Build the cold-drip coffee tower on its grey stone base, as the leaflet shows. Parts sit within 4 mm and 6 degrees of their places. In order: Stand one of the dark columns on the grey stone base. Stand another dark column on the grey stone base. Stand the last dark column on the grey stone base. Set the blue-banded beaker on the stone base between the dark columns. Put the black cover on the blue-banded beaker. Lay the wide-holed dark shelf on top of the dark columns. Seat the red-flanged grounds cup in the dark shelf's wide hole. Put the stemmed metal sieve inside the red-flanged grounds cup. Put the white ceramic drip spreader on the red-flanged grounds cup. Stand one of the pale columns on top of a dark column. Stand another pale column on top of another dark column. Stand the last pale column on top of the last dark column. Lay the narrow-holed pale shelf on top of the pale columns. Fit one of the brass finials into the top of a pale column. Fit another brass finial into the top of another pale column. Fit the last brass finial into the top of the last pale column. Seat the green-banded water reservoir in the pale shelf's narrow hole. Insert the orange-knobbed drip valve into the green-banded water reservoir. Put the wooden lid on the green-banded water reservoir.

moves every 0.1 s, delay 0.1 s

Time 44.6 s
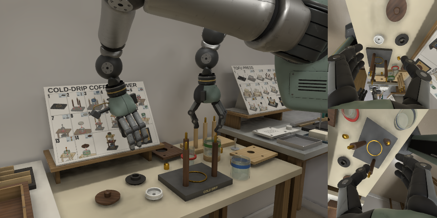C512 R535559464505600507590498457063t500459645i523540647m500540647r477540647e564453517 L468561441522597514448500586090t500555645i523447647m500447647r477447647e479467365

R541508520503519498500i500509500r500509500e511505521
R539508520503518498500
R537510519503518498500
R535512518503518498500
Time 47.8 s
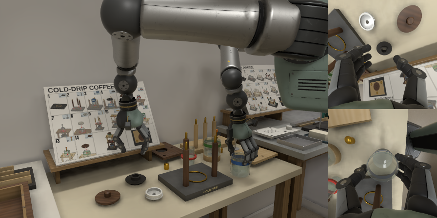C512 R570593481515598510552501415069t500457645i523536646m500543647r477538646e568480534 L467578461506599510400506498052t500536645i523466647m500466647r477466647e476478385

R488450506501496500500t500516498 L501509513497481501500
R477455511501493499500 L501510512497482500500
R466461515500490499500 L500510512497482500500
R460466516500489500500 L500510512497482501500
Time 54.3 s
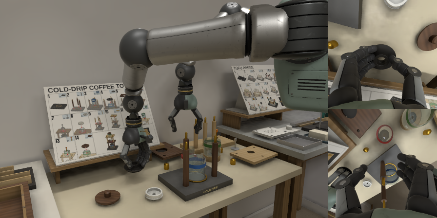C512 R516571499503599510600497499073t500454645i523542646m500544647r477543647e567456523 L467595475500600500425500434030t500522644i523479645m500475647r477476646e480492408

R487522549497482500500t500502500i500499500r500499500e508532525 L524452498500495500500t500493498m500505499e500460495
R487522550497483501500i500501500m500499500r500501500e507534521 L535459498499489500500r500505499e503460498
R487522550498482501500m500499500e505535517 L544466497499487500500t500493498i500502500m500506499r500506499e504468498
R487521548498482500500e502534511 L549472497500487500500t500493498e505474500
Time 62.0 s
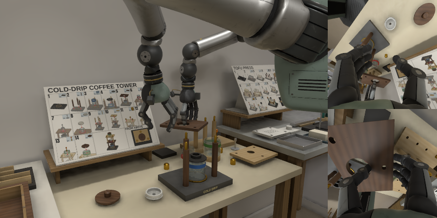C512 R523570531501600502543498590049t500465645i523532646m500532647r477532647e589468548 L490553451512598516404508527049t500534645i523467646m500467647r477468647e480460368

R511485470499481499500 L482494490502518501500
R507485469500481499500 L482494491502518501500
R504485468500481500500 L481494491503519500500
R500485467499481500500e487487486 L482494490503519500500
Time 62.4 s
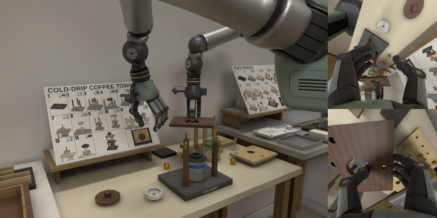C512 R527564518501600501516499599049t500465645i523532646m500532647r477532647e589463546 L482551448516597516415506553049t500534645i523467646m500467647r477468647e481459365

R497485465499481500500 L483496490503519501500
R493485465500482500500 L486498492503518501500
R491486465499481500500 L487501493502518501500e497505506
R489486465499481500500 L486508493502516501500e496508506
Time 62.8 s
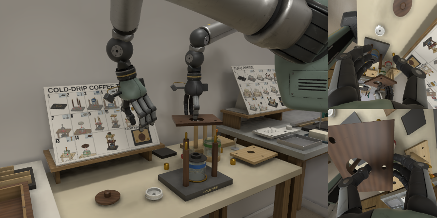C512 R525558504500600501488499599049t500465645i523532646m500532647r477532647e583457540 L474549444521597515433503574049t500534645i523467646m500467647r477468647e482458363

R489486465499481500500 L487516493502513500500e495510508
R489487466500481500500 L492521495501507500500e495510507
R491492469500482500500 L497522497500502501500
R494509476499487500500 L501514499
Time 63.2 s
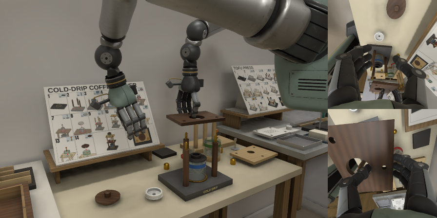C512 R519553489501600501460499592049t500465645i523532646m500532647r477532647e574453530 L468556441523596514448501585049t500534645i523467646m500467647r477468647e480462365

R497525486499493500500
R500529495
R501523499 L502499501
R502512500
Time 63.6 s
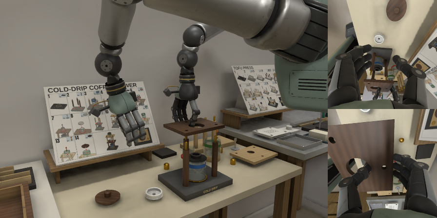C512 R516561482501600501448500585049t500465645i523532646m500532647r477532647e568457526 L468559441523596514448500585049t500534645i523467646m500467647r477468647e479464366

R502503500
hold
hold
hold
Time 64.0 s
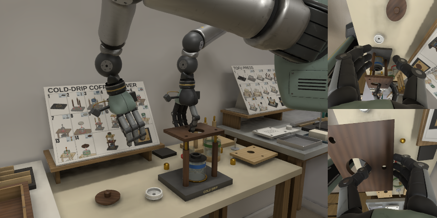C512 R516564481501600501448500586049t500465645i523532646m500532647r477532647e567459526 L468559441522596514448500585049t500534645i523467646m500467647r477468647e479464366

hold
R502499502 L501499501
L502499502
hold
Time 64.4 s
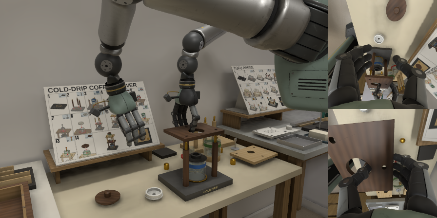C512 R516564482501600501448500586049t500465645i523532646m500532647r477532647e567459526 L467559441523596513448500585049t500534645i523467646m500467647r477468647e479464366

hold
hold
R501500500
R501501499
R501503499499499500500
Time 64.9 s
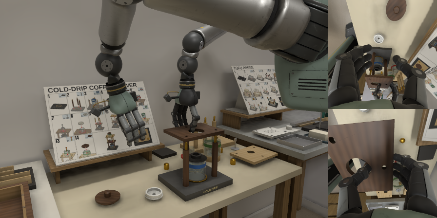C512 R516565482501600501448500586049t500465645i523532646m500532647r477532647e567460526 L468559442523596513448500585049t500534645i523467646m500467647r477468647e479464366

R501504500
R502504500
R502503500
R502503500
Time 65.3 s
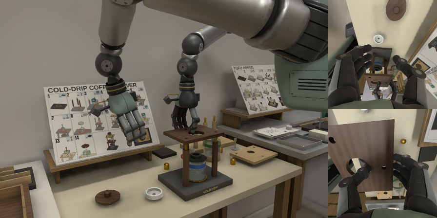C512 R516567482501600500448500585049t500465645i523532646m500532647r477532647e567461526 L468559442523596513448500585049t500534645i523467646m500467647r477468647e479464366

R501503500
R501504500
R502504501
R502504501
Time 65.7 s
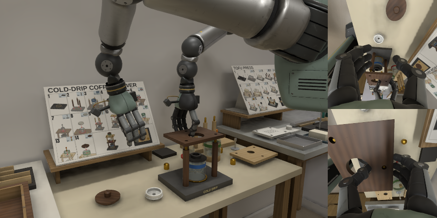C512 R516569482501600500448500585049t500465645i523532646m500532647r477532647e566462526 L468559442523596514448500585049t500534645i523467646m500467647r477468647e479464366

R502504500
R502504500
R501503500
R501503500
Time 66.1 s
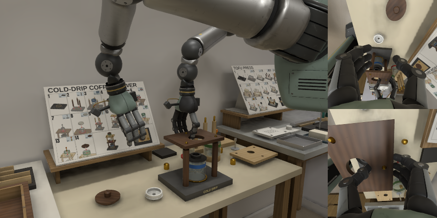C512 R516571482501600500448500585049t500465645i523532646m500532647r477532647e566464526 L468559442523596514448500585049t500534645i523467646m500467647r477468647e479464366

R502504500
R502504500
R502504500
R501503500
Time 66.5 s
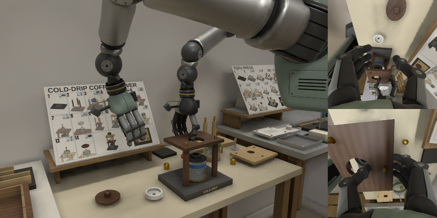C512 R516573482500600500448500585049t500465645i523532646m500532647r477532647e565465526 L468559442523596514448500585049t500534645i523467646m500467647r477468647e479464366

hold
R502499500
hold
hold
hold
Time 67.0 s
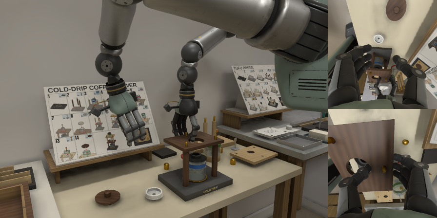C512 R516573482500600500448500585049t500465645i523532646m500532647r477532646e565465526 L468560442523596514448500585049t500534645i523467646m500467647r477468647e479464366

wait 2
Rt500513498i500493499m500493499r500493499 Lt500503500i500497500m500497500r500497500
R501498500t500501500i500499500m500499500r500499500 Lt500507500i500493500m500493500r500493500
Rt500499500i500501500m500501500r500501500 Lt500510500i500491500m500490500r500490500
hold
Ri500501500m500501500r500501500 Li500496500
